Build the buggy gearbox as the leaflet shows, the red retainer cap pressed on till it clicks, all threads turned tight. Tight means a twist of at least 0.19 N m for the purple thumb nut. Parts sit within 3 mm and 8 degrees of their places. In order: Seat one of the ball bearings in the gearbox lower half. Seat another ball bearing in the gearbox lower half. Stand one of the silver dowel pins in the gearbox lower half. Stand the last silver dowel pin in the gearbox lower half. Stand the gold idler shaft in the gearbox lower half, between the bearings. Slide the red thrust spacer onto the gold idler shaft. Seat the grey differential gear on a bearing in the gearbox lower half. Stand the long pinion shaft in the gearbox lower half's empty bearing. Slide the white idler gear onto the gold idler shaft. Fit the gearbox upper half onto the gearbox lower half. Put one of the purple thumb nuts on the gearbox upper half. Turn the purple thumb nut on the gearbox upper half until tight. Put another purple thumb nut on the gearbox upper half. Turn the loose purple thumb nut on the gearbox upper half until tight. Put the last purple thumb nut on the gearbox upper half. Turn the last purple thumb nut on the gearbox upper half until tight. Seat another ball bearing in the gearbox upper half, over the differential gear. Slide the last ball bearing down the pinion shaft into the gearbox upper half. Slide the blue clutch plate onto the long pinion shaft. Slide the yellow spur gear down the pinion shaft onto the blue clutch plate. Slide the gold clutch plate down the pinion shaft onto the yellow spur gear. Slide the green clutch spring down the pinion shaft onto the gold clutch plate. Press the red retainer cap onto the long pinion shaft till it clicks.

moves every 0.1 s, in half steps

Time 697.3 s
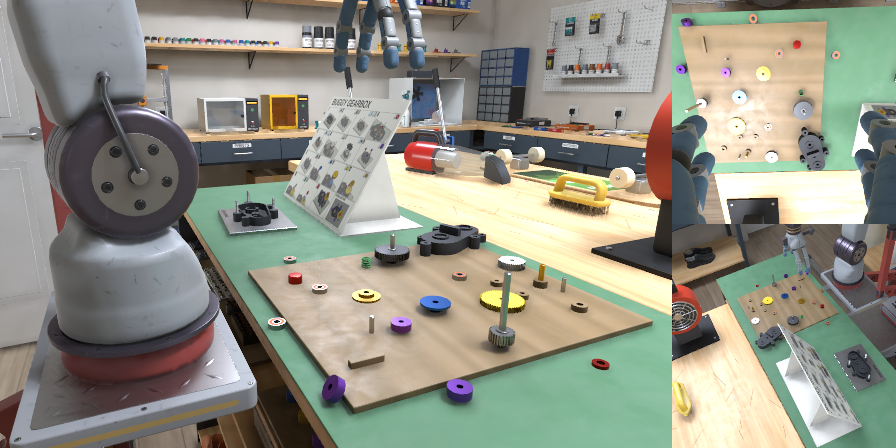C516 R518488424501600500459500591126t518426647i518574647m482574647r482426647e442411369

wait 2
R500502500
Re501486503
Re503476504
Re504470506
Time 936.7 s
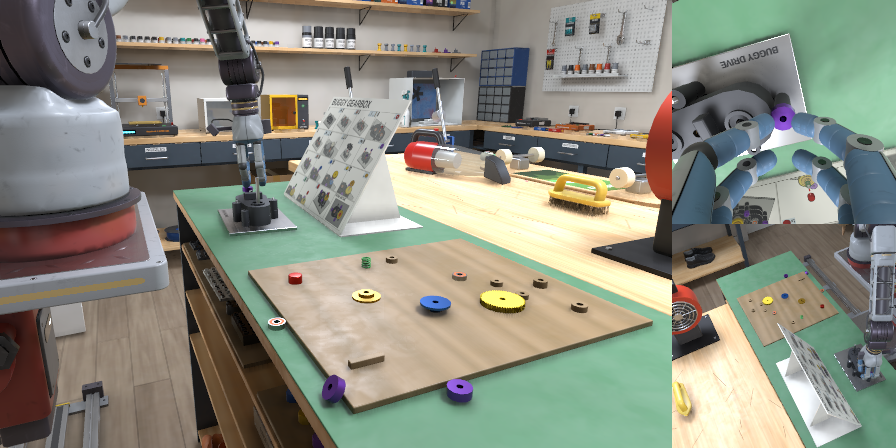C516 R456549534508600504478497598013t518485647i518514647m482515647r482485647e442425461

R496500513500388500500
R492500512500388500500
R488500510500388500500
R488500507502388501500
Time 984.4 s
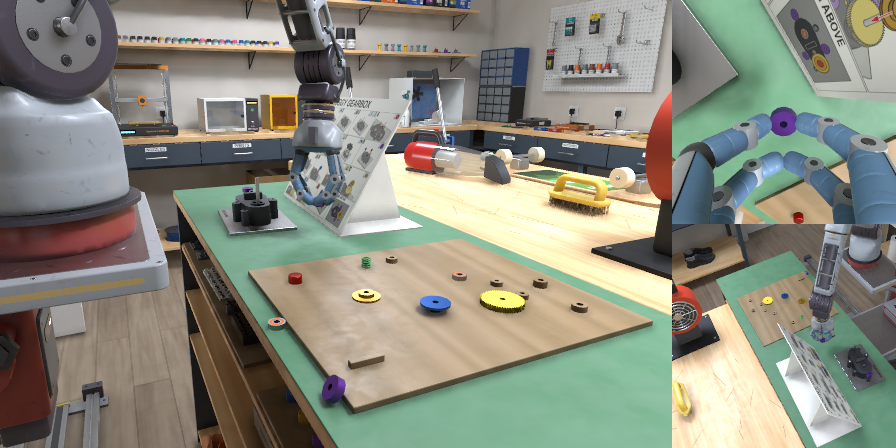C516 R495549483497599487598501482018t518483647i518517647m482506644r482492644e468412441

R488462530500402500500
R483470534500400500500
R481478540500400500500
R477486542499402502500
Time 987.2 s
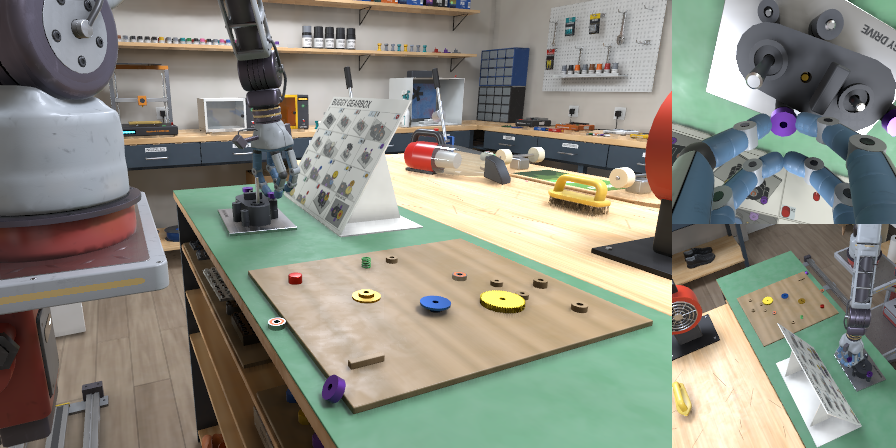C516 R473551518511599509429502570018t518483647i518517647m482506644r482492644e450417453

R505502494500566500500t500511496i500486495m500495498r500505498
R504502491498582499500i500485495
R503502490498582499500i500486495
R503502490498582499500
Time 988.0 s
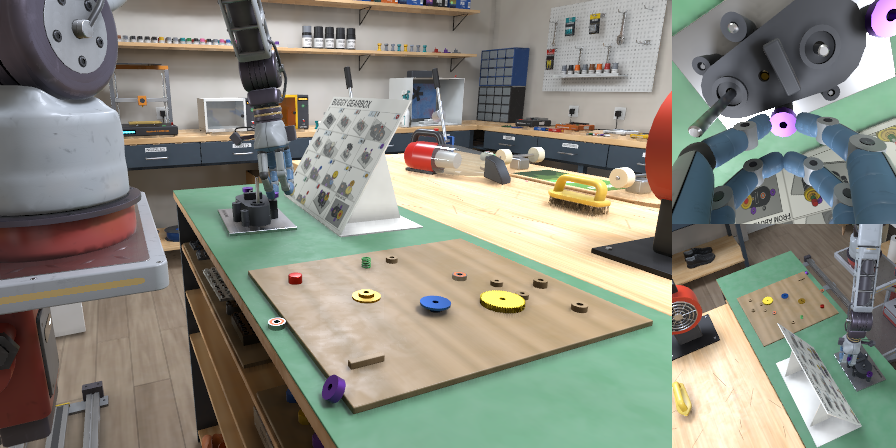C516 R474551514514599497510502600018t518483647i518517647m482505643r482493643e450419455

hold
Rt500509497i500490497m500496499r500504499
Rt500503499i500496499m500499500r500501500
Rt500499500i500501500m500501500r500499500
hold
Rt500499500i500501500r500499500
R500500500t500499500i500501500m500501500r500499500
Rt500497500i500503500m500503500r500497500
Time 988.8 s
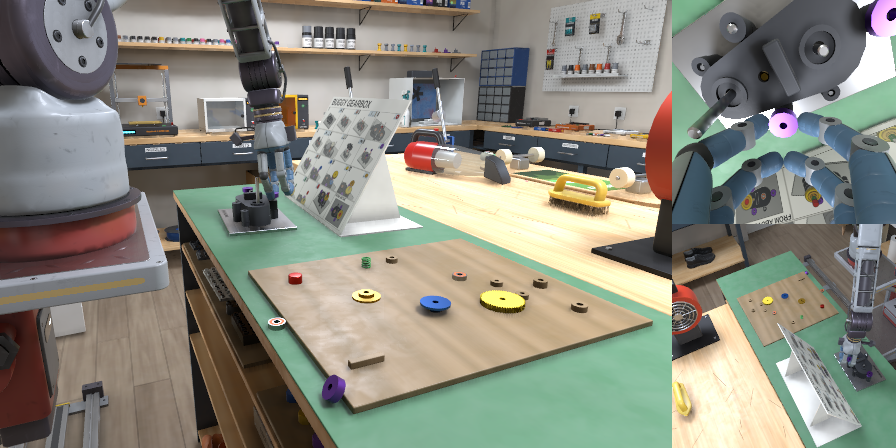C516 R474552514514599497510502599023t518480647i518519647m482507644r482491644e450419455

Rt500497500i500503500m500504500r500497500
Rt500498500m500505501r500495501
Rt500501500i500500499m500509502r500493502
Rm500509502r500493502
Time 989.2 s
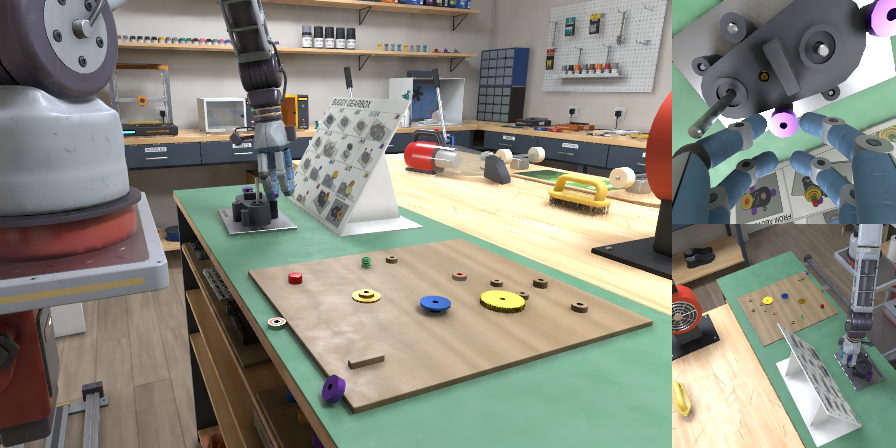C516 R474552514514599497510502599026t518479647i518521647m482514645r482485645e450419455

R500496500i500499500r500494502
R500492500m500504501
R501486498506500505500
R503484499510500512500m500502501
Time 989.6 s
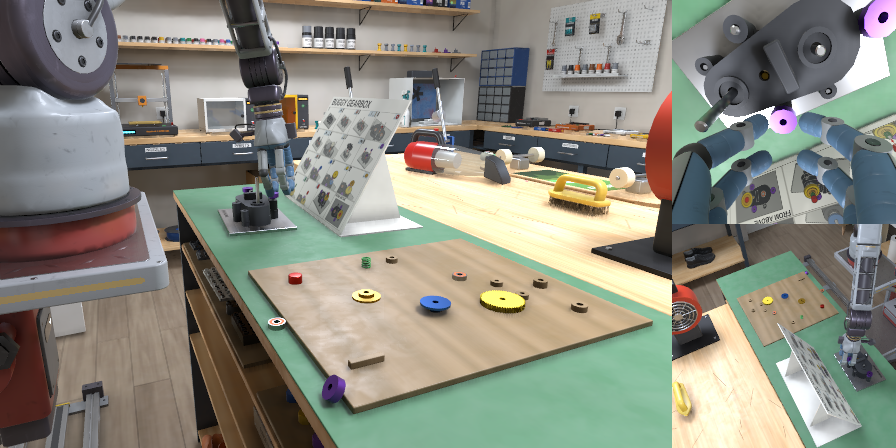C516 R474549514512599500510499600025t518480647i518521647m482519646r482481646e450418454

R504488497r500499500
R500496500503500504500
R500500500
hold
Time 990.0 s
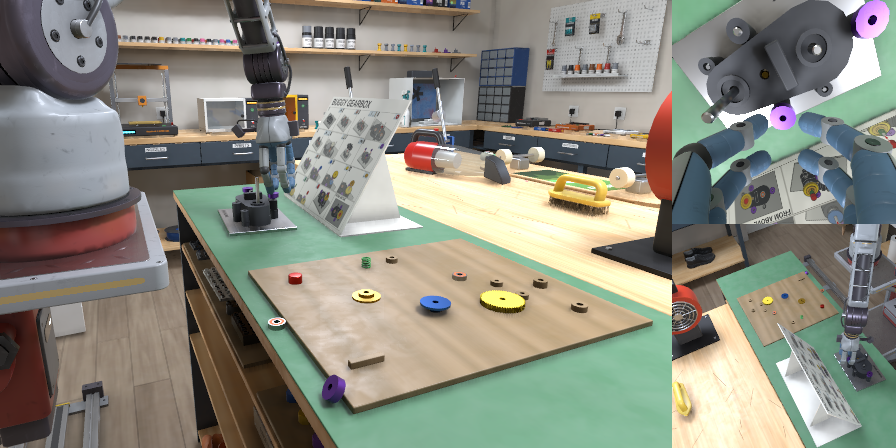C516 R474548514509600502510497599025t518480647i518521647m482520647r482480646e452416452

hold
hold
R499500506500456500500t500505500i500496500m500496500r500503500
R497500512500414500500i500494500m500495500r500505500
R496500513500394500500
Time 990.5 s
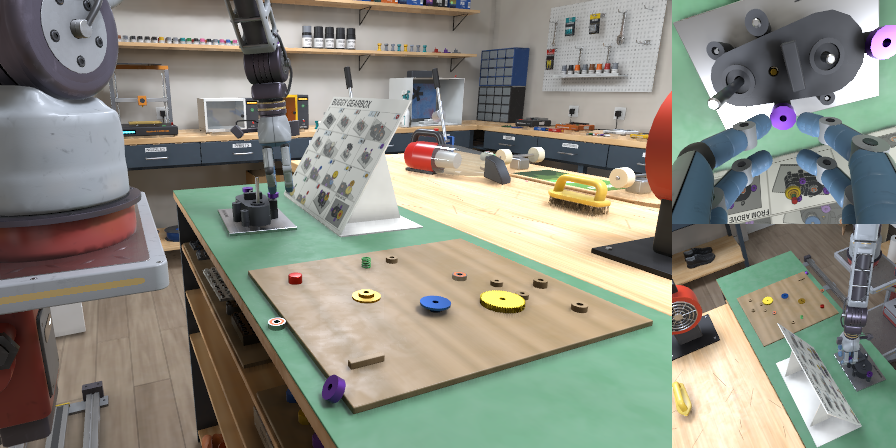C516 R474549515508600504480498598018t518483647i518518647m482518647r482482646e452416452

R496500513500392500500t500504498i500494498m500495498r500505498
R492500512500392500500t500501500i500499500m500499500r500501500
R488500512502392501500
R487500509502392501500
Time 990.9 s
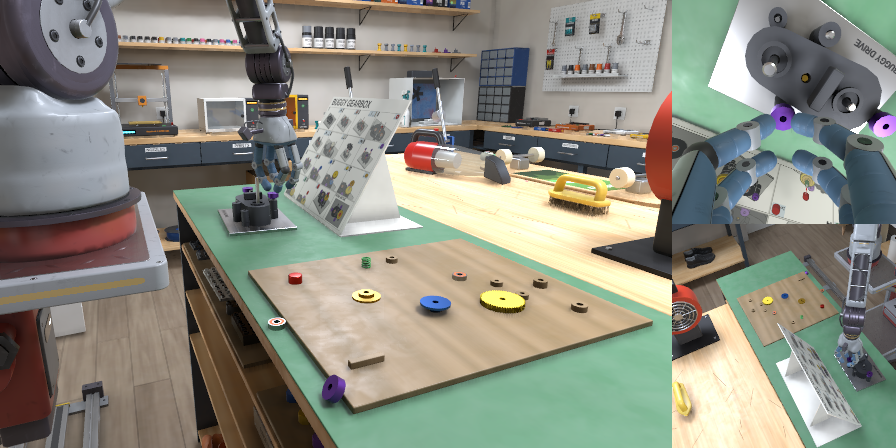C516 R472548518503600509417498556013t518485647i518514647m482515646r482485646e453416451

R488502506500392500500
R486504502500392500500
R487506500500400500500
R491504500500436500500
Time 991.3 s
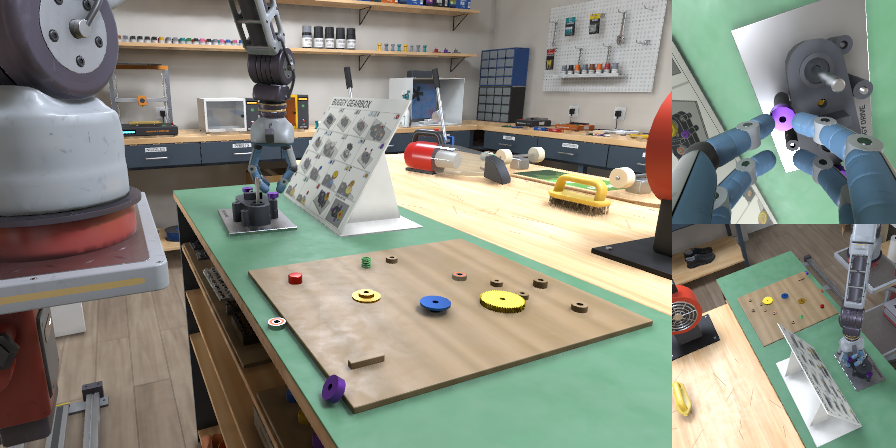C516 R469549519496600508401498483013t518485647i518515647m482515647r482485646e453417452

hold
hold
Rt501500499
Rt501503500i500498500m500498500r500501500
R500502500t500505500i500494500m500495500r500505500
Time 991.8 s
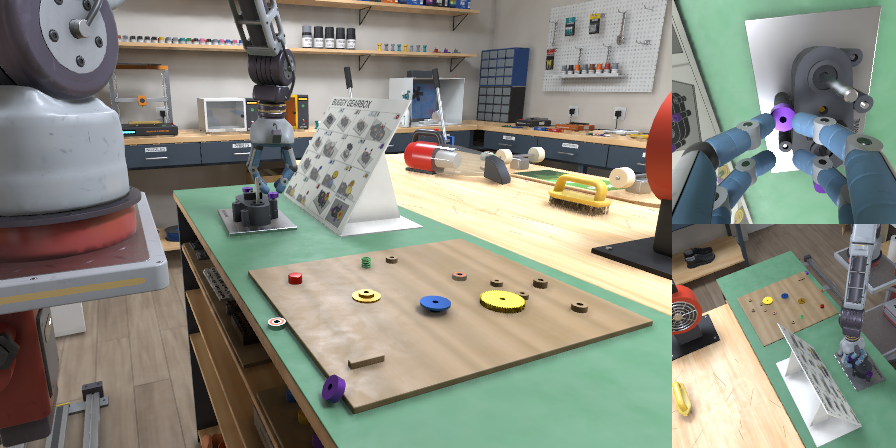C516 R469549519496600508404498473012t519486647i518514647m482515647r482485646e453418452

R501502498499506502500m500495500
R505502498499544502500t500506500i500494500m500494500r500505500
R512504499500586500500t500504500i500498499m500494500r500505500
R515504496500608500500t500501499m500494500r500505500
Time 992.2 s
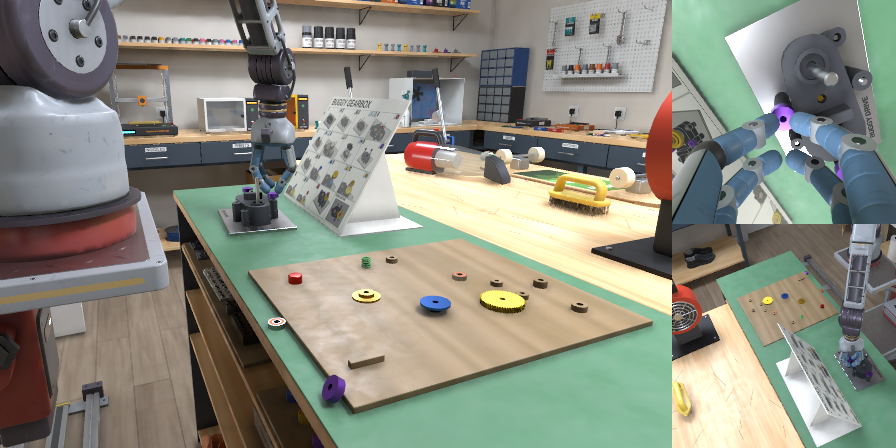C516 R470549519498600509401497512008t518489648i518513648m482508647r482491647e453417452

R514506494500612500500r500505500
R513506491500610500500t500505498i500493497m500497498r500502498
R510504489498610499500t501512496i500483493m500487493r500512494
R509504486498612499500t501519492i500474487m500479487r500520488
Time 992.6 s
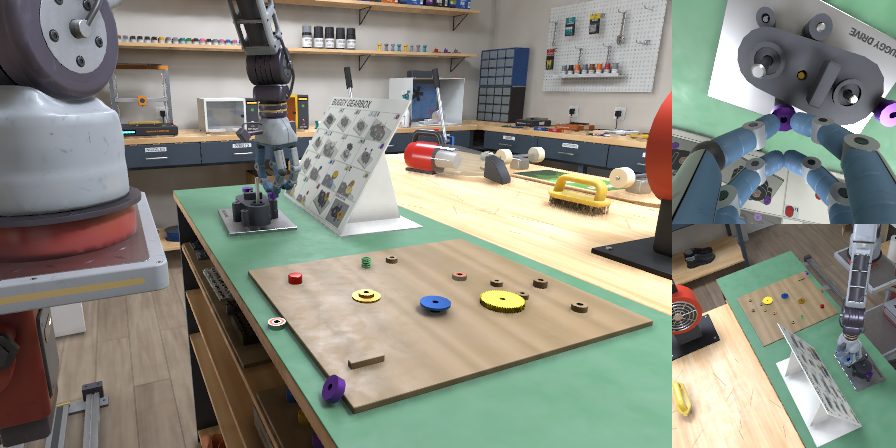C516 R473549517505600507439498579008t518489647i518513648m482505646r482493646e453417452

R505504485500614500500t501521489i500469484m500476485r500524486
R503504484500614500500
R499504484498618499500r500523487
R498504486498598499500m500477487
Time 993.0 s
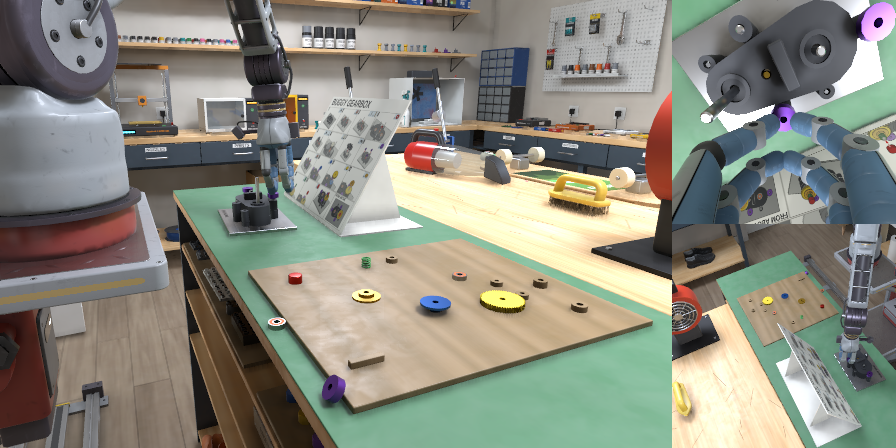C516 R474549514509600501516498599008t518489647i518513648m482504645r482494645e452417452

R497504492500554500500
R499504497500518500500
hold
hold
R500500500t501519490i500472485m500479488r500521488
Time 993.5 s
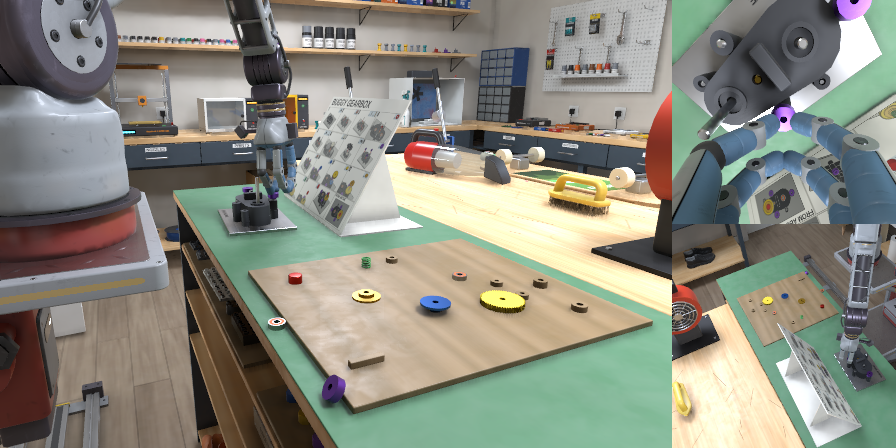C516 R474549513509600500530497595008t518490647i518513648m482504645r482494645e452417452

R500496500498492499500t501511494i500482491m500490494r500510494
R499494506500454500500t501500498i500495497m500504500r500497500
R501496512500412500500t500495499i500501499m500510501r500491501
R497496514500390500500t500495500i500502499r500492502
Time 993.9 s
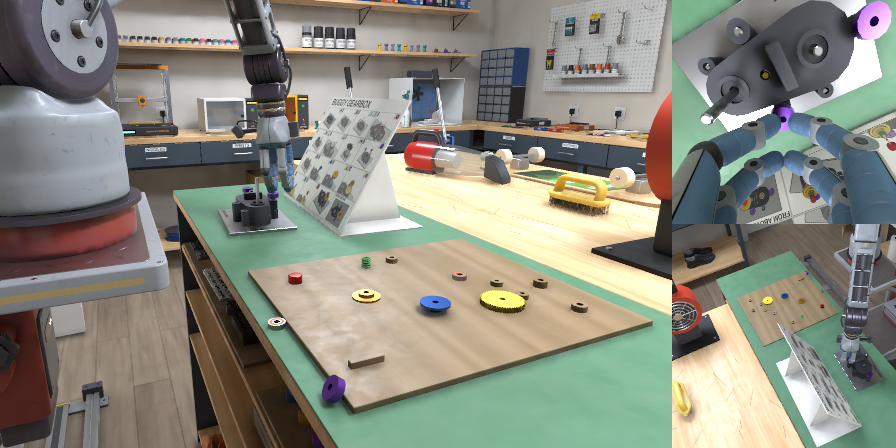C516 R474549514509600503499498600005t518489646i518511646m482508645r482491645e452416452

R497500516500388500500m500507501
R493500514502388501500
R492500512502388501500
R488500510502388501500
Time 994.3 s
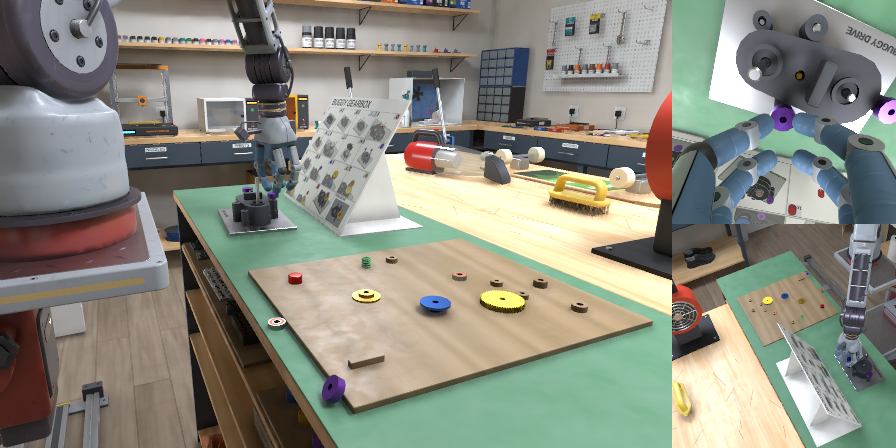C516 R473549518504600508427497568015t518485647i518515647m482515646r482486647e453416451

R487500509500388500500
R487502505500388500500
R486504502500390500500
R487506500500400500500
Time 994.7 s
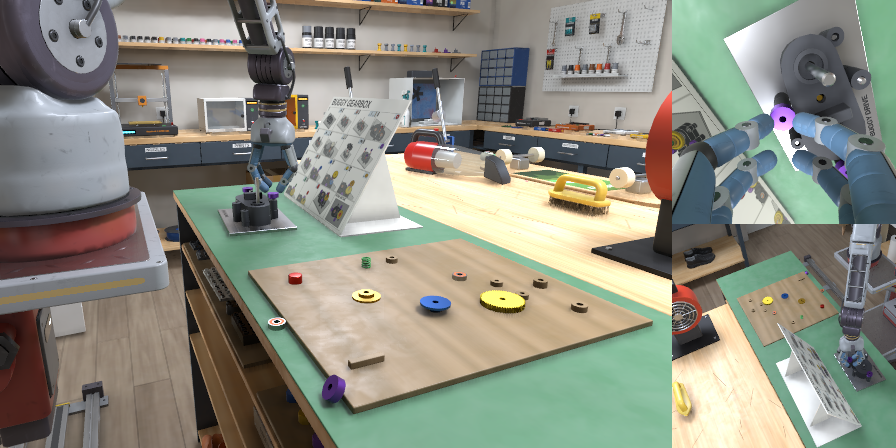C516 R470549519498600509400497504015t518485647i518515647m482515646r482486647e453417452

R491504500500438500500
R498500499500476500500
hold
hold
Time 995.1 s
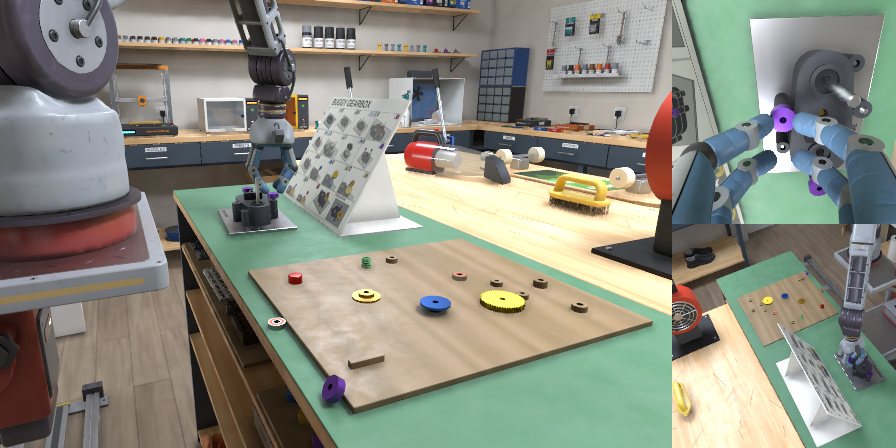C516 R468549519495600507406498467015t518485647i518515647m482515646r482485647e453418453

R500502500t500502500i500498500m500498500r500502500
R500502500502508501500t500505500i500495500m500496500r500505500
R506502501500544500500t500505500m500496500r500505500
R513500500500586500500t500505500i500495500m500495500r500506500
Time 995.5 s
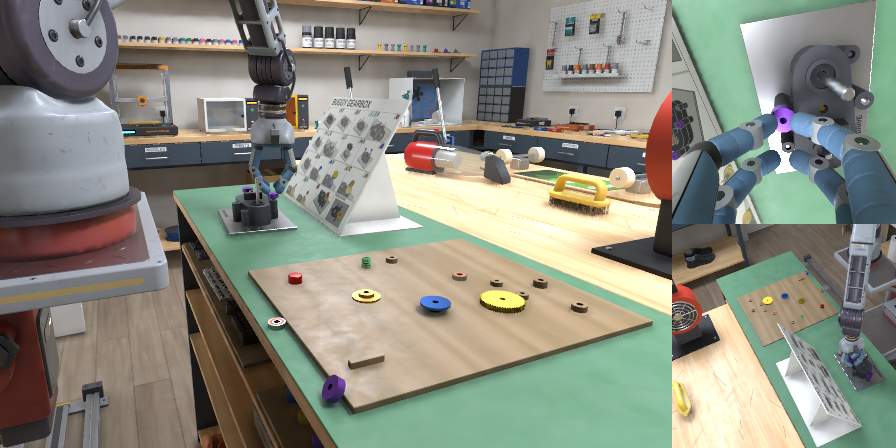C516 R469549519496600508401497487009t518488647i518513647m482511646r482490647e453418452

R514502498500608500500t500506500i500499500m500495500r500506500
R515504496500612500500t500506500m500495500r500506500
R514504494500612500500t500501500m500495500
R511504492500612500500t500505497i500490496m500495497r500506496
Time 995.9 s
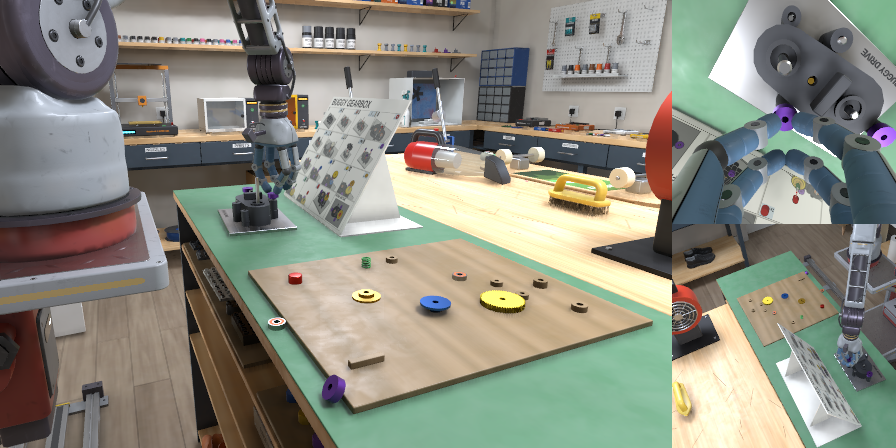C516 R473549518503600509422497562008t518490647i518515648m482507647r482494648e453417452

R508504488500612500500t500512494i500480491m500485492r500516491
R506504487500612500500t500519490i500471485m500477486r500524485
R505504485500614500500t501520489i500470484m500476486r500524485
R501504485498616499500r500524486
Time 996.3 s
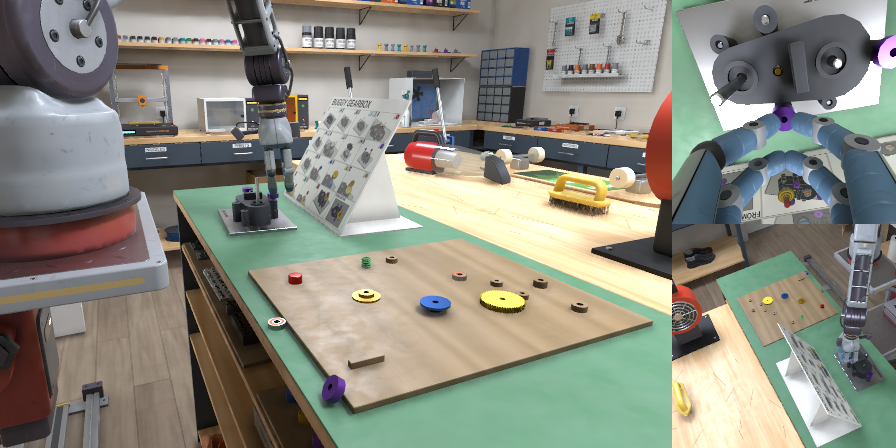C516 R474549515508600504491497600008t519490647i518514648m482506645r482496645e452416452

R498504486498606499500t500520490m500477487
R498504490500566500500
hold
hold
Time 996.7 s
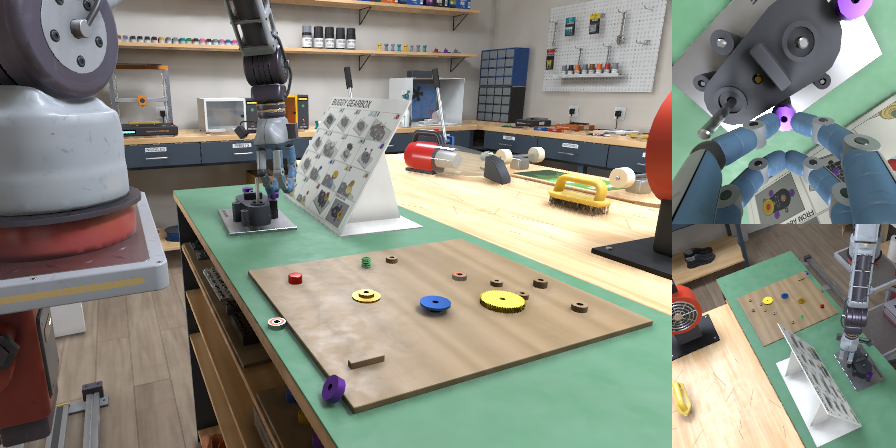C516 R474549513509600500530497595008t519490647i518514648m482506645r482496645e452417452

R500502500
R500498500t500517491i500473487m500480489r500520489
R499496502498494499500t500508495i500485493m500492495r500507495
R501494507500456500500t500498499i500497498m500505500r500493500
R501494512500414500500t500495500i500501499m500509501r500489501
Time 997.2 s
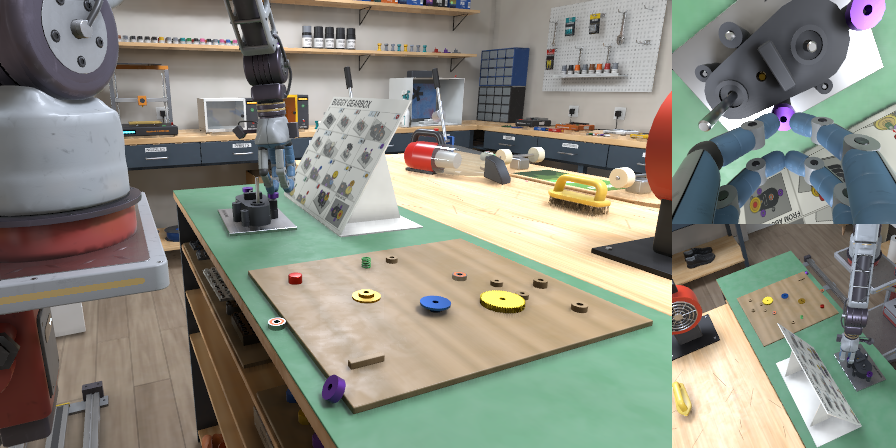C516 R474549514509600501518498598007t519489646i518513647m482507645r482494645e452417452

R500496513500394500500
R497502514500390500500
R495502515502390501500
R491500514502388501500
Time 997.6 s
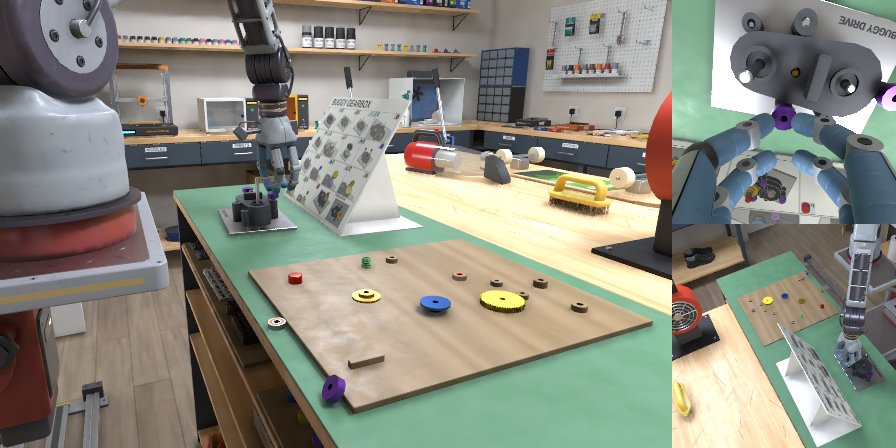C516 R473549517505600508436497577013t519485647i518514646m482515646r482485646e452416452

R488500510500388500500
R488500507500388500500
R487500505500390500500
R486500502502390501500
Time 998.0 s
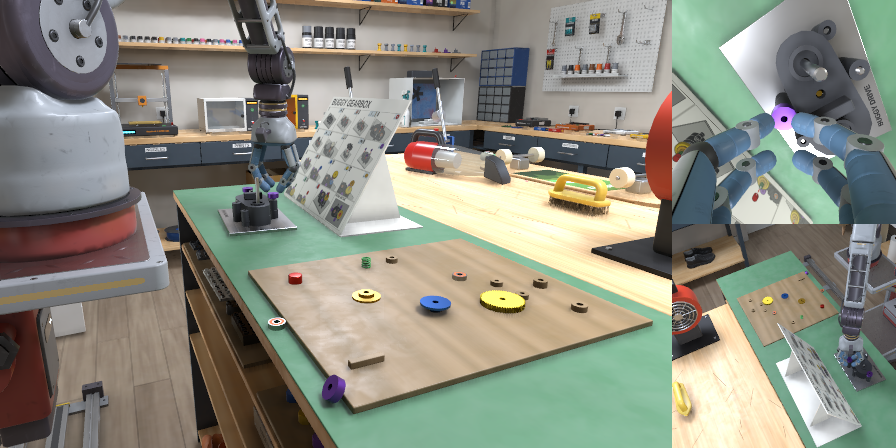C516 R470549519498600509400498507013t519485647i518514646m482515646r482485646e453417452

R485504499499388502500
R486506497499396502500
R492504498502434501500
R496500498502474501500
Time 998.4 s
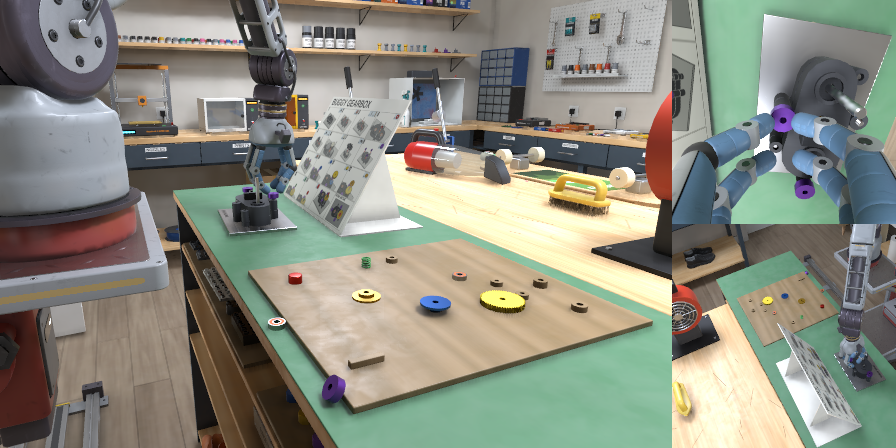C516 R468549518493600506414497450013t519485647i518514646m482515646r482485646e454418453

hold
hold
R500502500t500502500i500499500m500499500r500501500
R502504501500508500500t500506500i500495500m500496500r500505500
R505502503498544499500
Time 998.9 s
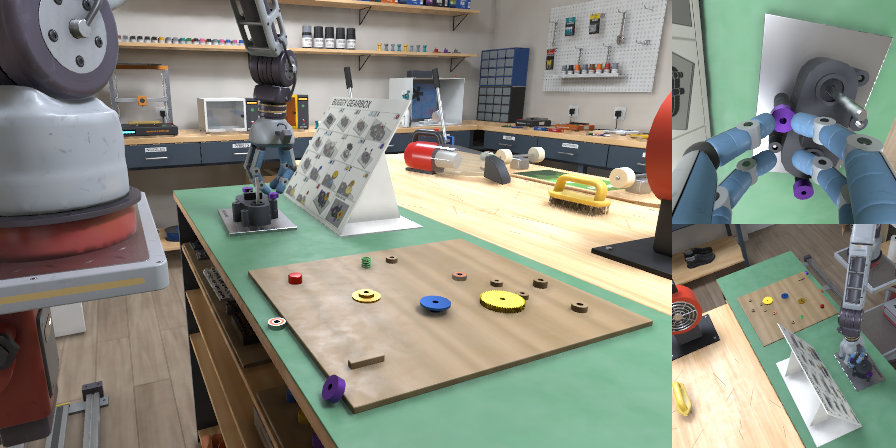C516 R468550518493600506413497451011t519486647i518514647m482514646r482486647e454418453

R512502503498586499500t500506499i500499500m500496500r500505500
R513504502500608500500t500507499i500500499m500496500r500505500
R514504498500612500500t500501499m500496500r500505500
R513504495498612499500m500496500r500505500
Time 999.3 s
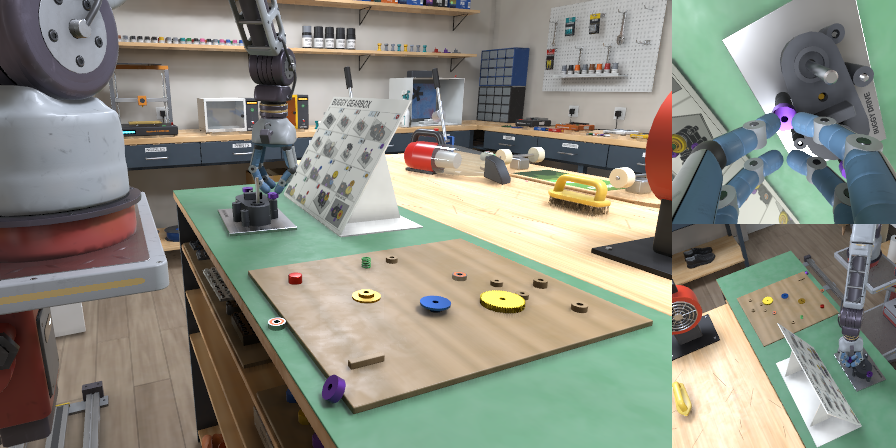C516 R471549519498600509400497507008t518490647i518515647m482510646r482491647e454417452

R512504493498612499500m500496500r500504500
R510504489500612500500t500503499i500495499m500497499r500504498
R509504486500612500500t500510496i500486494m500487493r500513493
R505502485500612500500t500516493i500478489m500479488r500522487
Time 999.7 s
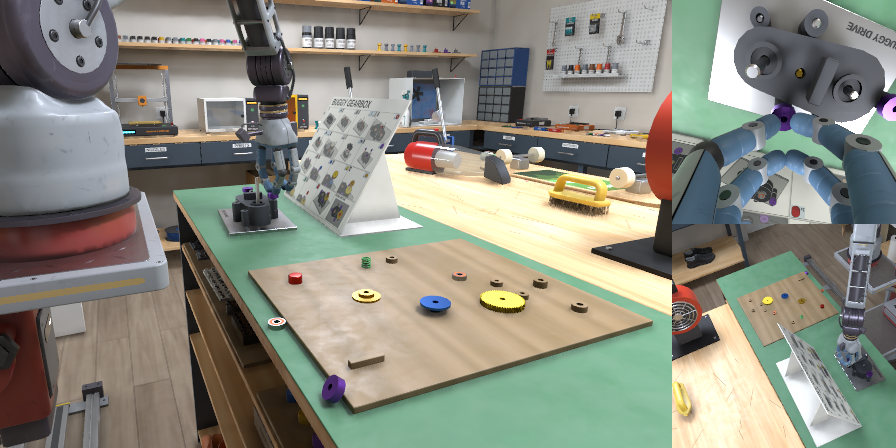C516 R474550517505600507444497583007t518490646i518513647m482507646r482495646e453417452

R503504486498612499500t501518491i500474487m500476486r500524486
R501504485498612499500
R498504486500606500500r500523486
R497504492501568498500
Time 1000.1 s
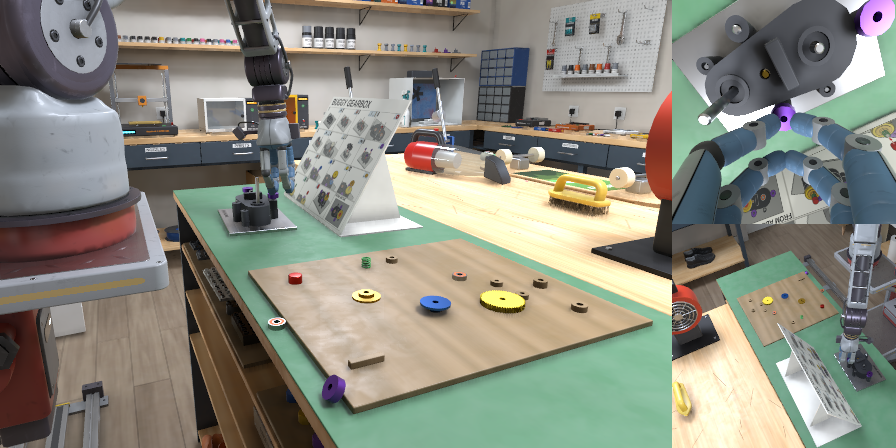C516 R474550514508600501519498598007t518490646i518513647m482506645r482496646e452417452

hold
R499504502500506500500
R499504502500502500500
hold
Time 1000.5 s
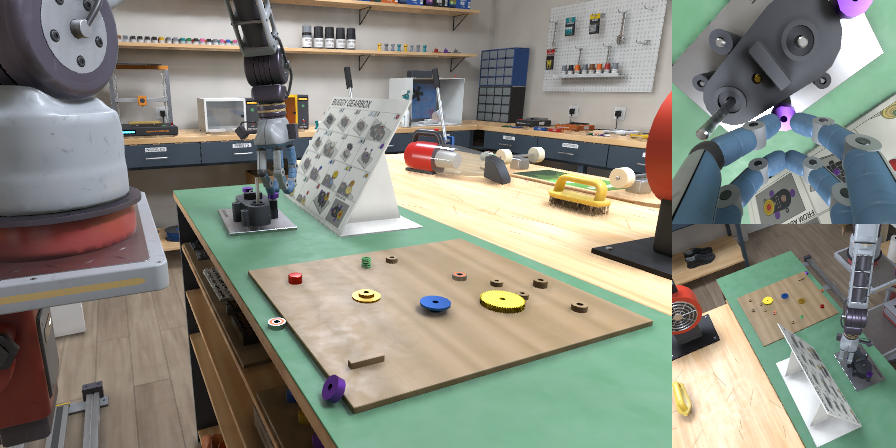C516 R474550513509600500531498595007t518490646i518513647m482506645r482496645e452417452

R499502502t500518491i500475487m500478487r500522487
R499500502t500513494i500481491m500484492r500515492
R499496502500492500500t500503498i500492497m500498498r500501498
R500496509500452500500t500496500i500501500m500508501r500491501
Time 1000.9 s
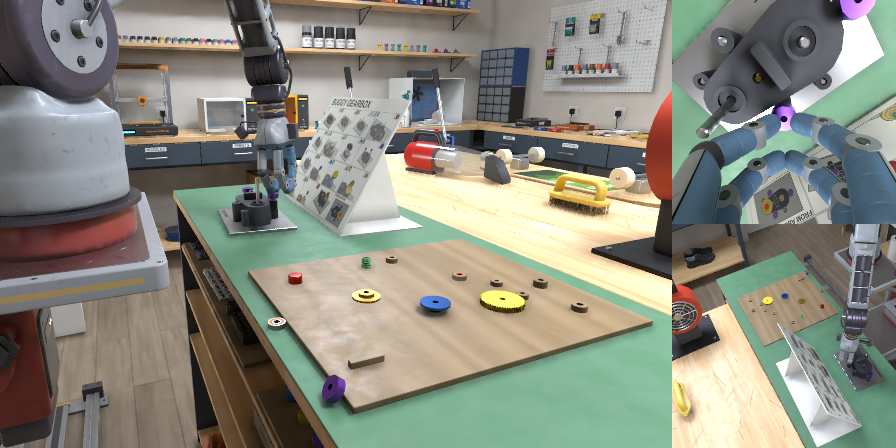C516 R474550513509600500525498597007t518490646i518513647m482507645r482494645e452417452

R500496513502408501500t500494500i500502500m500509501r500490501
R499496515502388501500
R497498514500386500500
R493500514500388500500
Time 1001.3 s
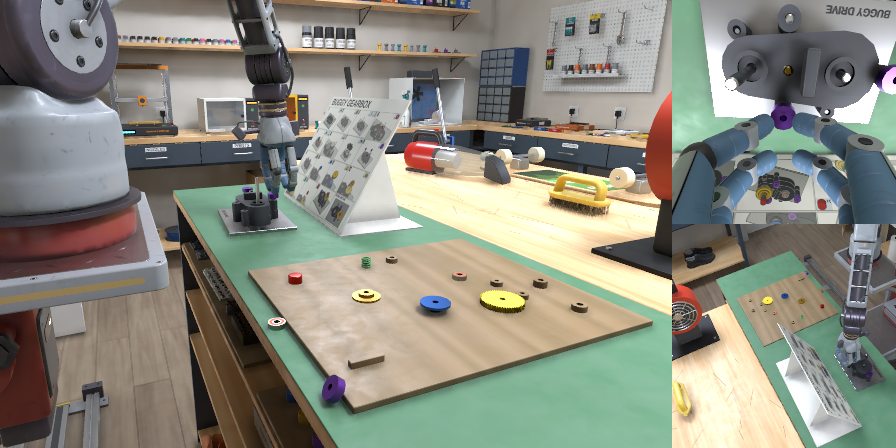C516 R474549517506600506449498586014t518484646i518515647m482515646r482485647e452416452

R489502513502390501500t500501500
R488500510502390501500
R488500507500390500500
R487502505500390500500
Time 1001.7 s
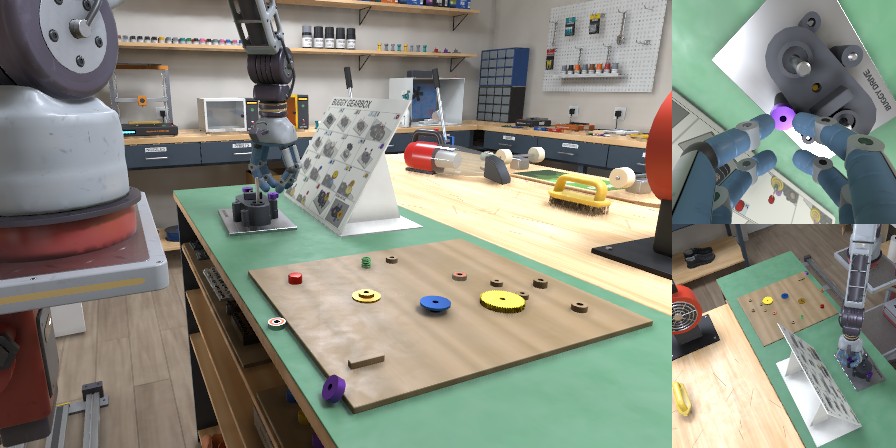C516 R471549519500600509403497524014t518485646i518515647m482515647r482485647e453417452

R486506502502388501500
R487504500502408501500
R494502499500450500500
hold
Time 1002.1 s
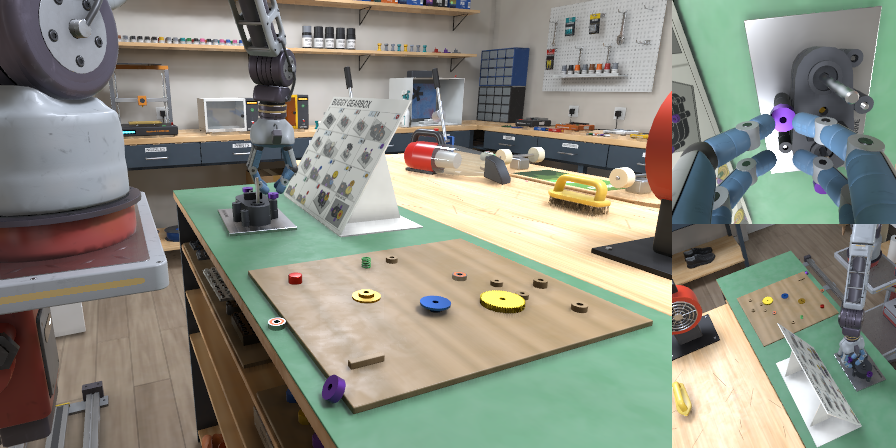C516 R469550519495600508404497472013t518485646i518515647m482515647r482485647e454418453

R500502500500498500500
Rt501499500
hold
Rt500502500i500497500m500497500r500503500
Rt500504500i500495500m500495500r500505500
R503502499500520500500r500505500
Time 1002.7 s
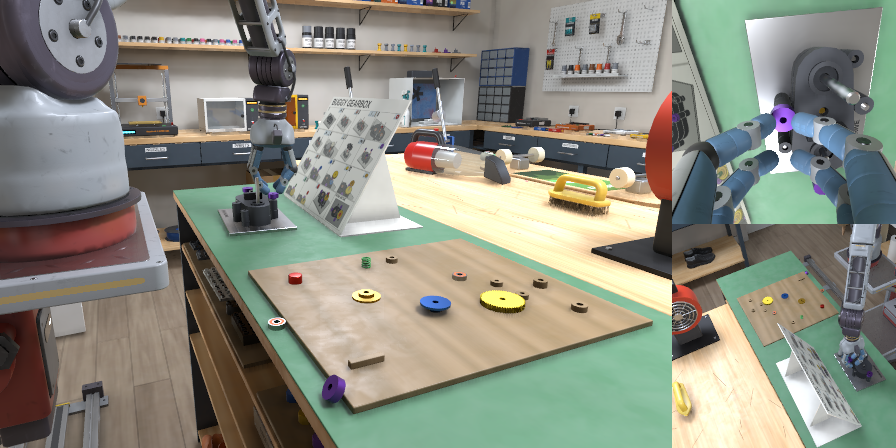C516 R469550519495600508404497473011t519487646i518514647m482512647r482488647e454418453

R509502500500564500500t500505500i500494500m500495500r500505500
R513504500500598500500t500504500i500493499m500495500r500505500
R515504496500610500500t500499500i500493499m500495500r500505500
R514506494500610500500t500501500i500496499m500497500r500502500
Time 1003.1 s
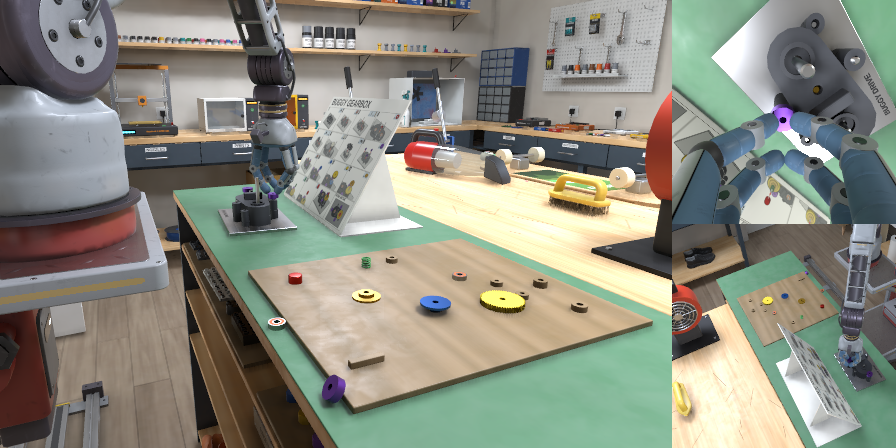C516 R471549518501600509408497539008t518488647i518513648m482507647r482493647e453417452

R513506491500610500500t500508496i500486494m500491495r500510495
R512506490498610499500t500515493i500477488m500482489r500519489
R509506486498610499500t500520490i500471484m500476485r500524485
R505504485498610499500m500477487
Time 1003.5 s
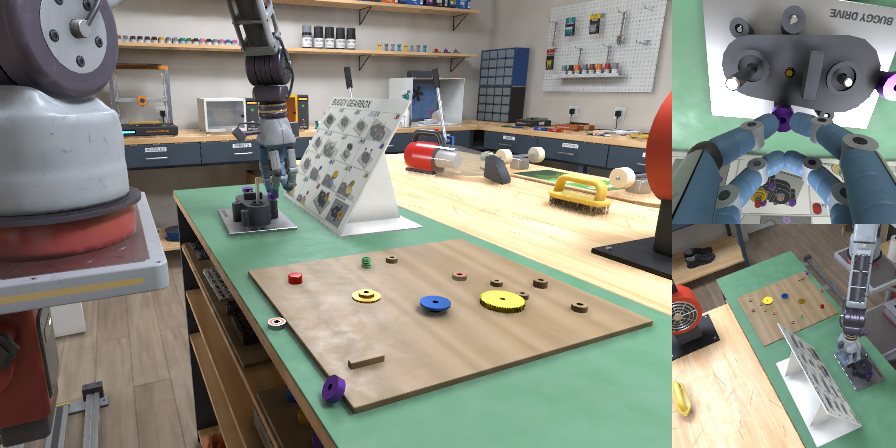C516 R474550516506600506463497593008t518488647i518513648m482505645r482495645e452417452

R503504484499614497500
R500504482499616497500
R498504486498586499500
R499504493500540500500
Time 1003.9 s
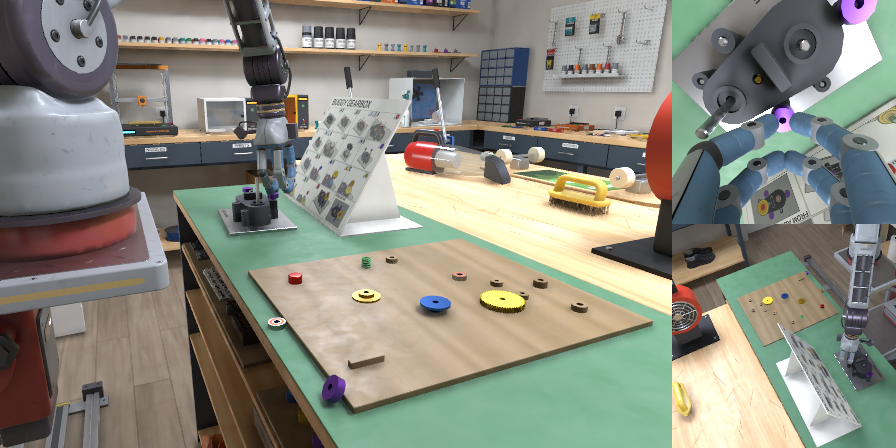C516 R474550514509600500529497596008t518488647i518513648m482505645r482495645e452417452

hold
R501504498498502499500
hold
hold
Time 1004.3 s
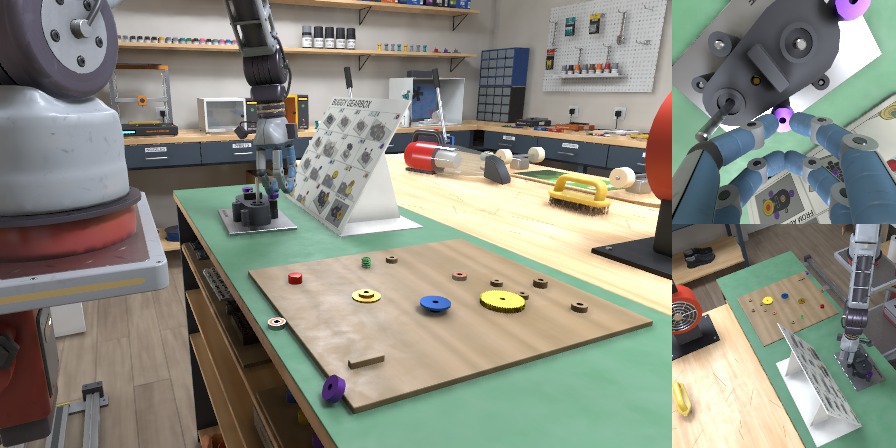C516 R474550513509600500531497595008t518488647i518513648m482505645r482495645e452417452

R501500498
R501496498500492500500t500517492i500475487m500482490r500518490
R501496503500456500500t500508496i500487493m500495496r500506496
R502496510500418500500t500499499i500499498m500507501r500493501
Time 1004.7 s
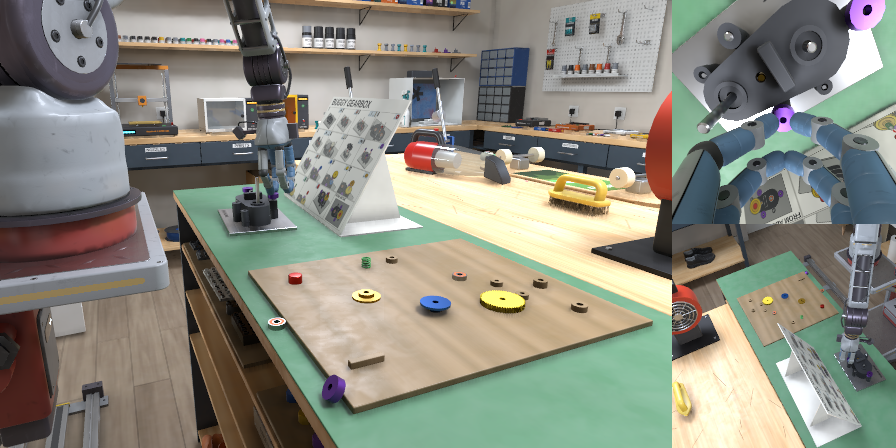C516 R474550514509600502511497599008t518489646i518513648m482506645r482494645e452417452

R500496513500398500500t500496500i500502499m500509502r500490501
R497496514500394500500m500508502
R494500513500394500500
R491500514500394500500
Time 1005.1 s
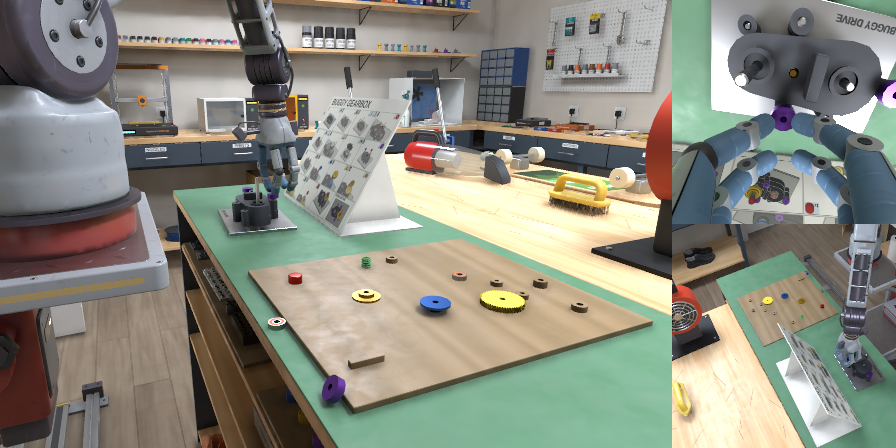C516 R473549517505600507439497579013t518485647i518515647m482514647r482485646e452416452

R490500511500392500500
R488500510500392500500
R488500506500394500500
R485500504502394501500
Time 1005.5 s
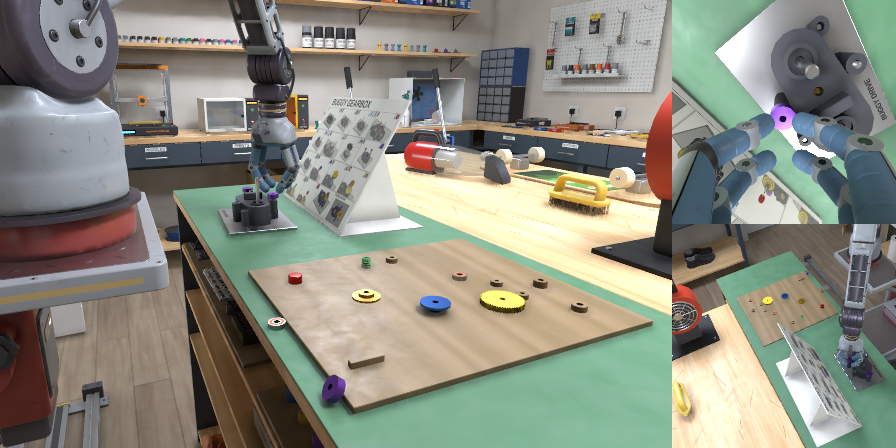C516 R470549519499600509401498515014t518485647i518515647m482515647r482485646e453417452

R485504499501394503500
R486506497500400500500
R492504498500436500500
R497502501500474500500
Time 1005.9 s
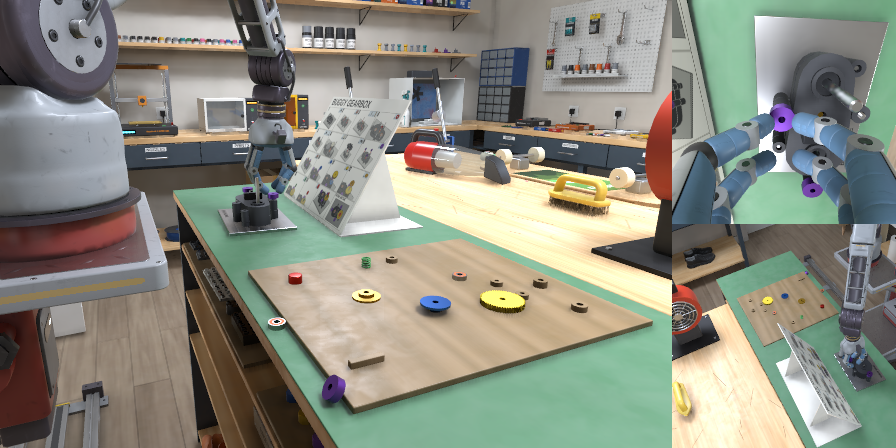C516 R468550519494600507409497459014t518485647i518515647m482515647r482485646e453418453

hold
hold
Rt500502500i500498500m500498500r500501500
R501502498500508500500t500505500i500495500m500495500r500504500
R506502501500544500500m500495500
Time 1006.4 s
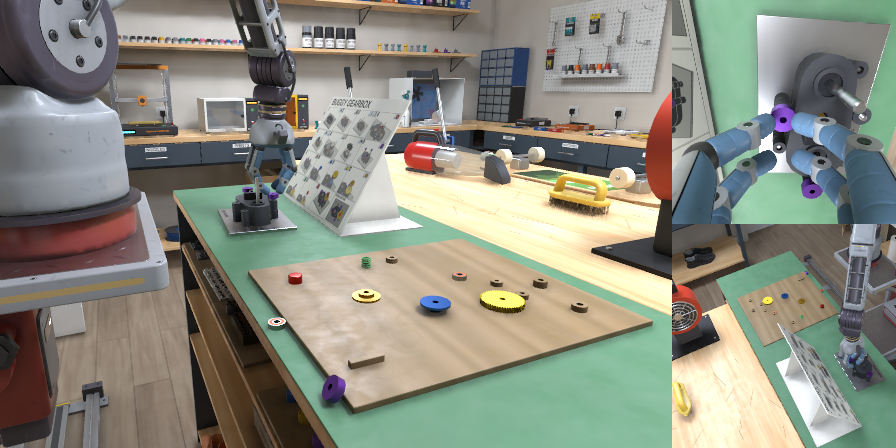C516 R468550519494600507408497460012t518486647i518514647m482513647r482486646e454418453

R511502501500582500500t500505500i500494500m500495500r500505500
R513504500500602500500t500506500i500494500m500494500r500505501
R514504498500606500500t500505500i500499499m500494500r500505500
R513506495500608500500t500500499r500505500
